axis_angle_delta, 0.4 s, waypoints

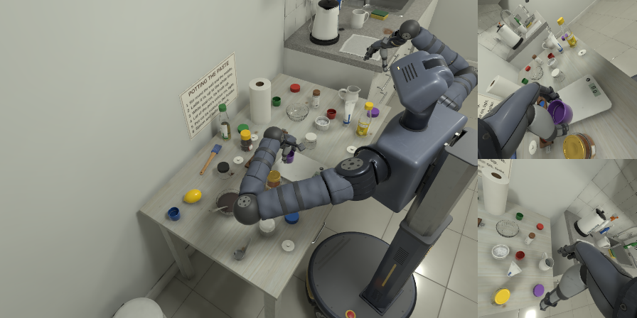R 440 -440 1108, 0 0 -100, 98 -21 0, 96, tips 15 -12 123, 21 106 124, 4 106 125, -13 107 122, -28 104 102. L 424 128 933, 0 0 -100, -32 95 0, 43, tips 16 -18 124, 24 -75 125, 6 -75 125, -10 -43 56, -22 -42 51. Base. Camera -219 845 1957, 55 -40 -73, -64 -76 -7

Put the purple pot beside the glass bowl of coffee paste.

right position: 0.0 0.0 0.0; thumb: 0.0 0.0 0.0; index: 0.0 0.0 0.0; ring: 0.0 0.0 0.0; little: 0.0 0.0 0.0
left position: -0.1 15.1 -6.9; rotation: 0.02 -0.07 -1.00 2.9; gripper: 2.8; thumb: 0.1 -1.7 -0.3; index: -0.1 0.7 -0.1; middle: 0.0 0.9 -0.2; ring: 0.0 0.0 0.0; little: 0.0 0.0 0.0
base: 0.0 0.0 0.0
